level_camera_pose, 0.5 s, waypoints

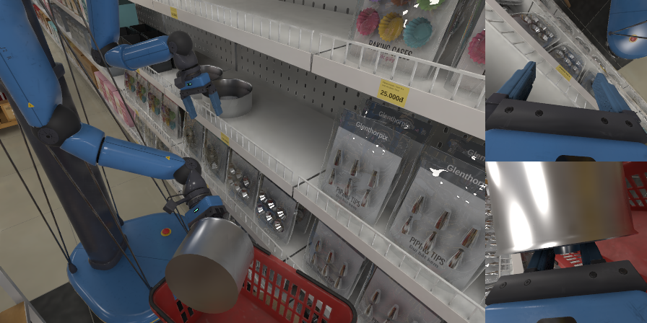R -69 610 474, 41 45 -79, -69 72 5, 40. L -135 481 924, 26 95 -15, -87 30 39, 94. Camera 1390, -2 59 80, 100 3 0
R483653368541545421431572505040 L466620481526595485413530539094

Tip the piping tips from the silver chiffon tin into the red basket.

R484656362539528412416549478030
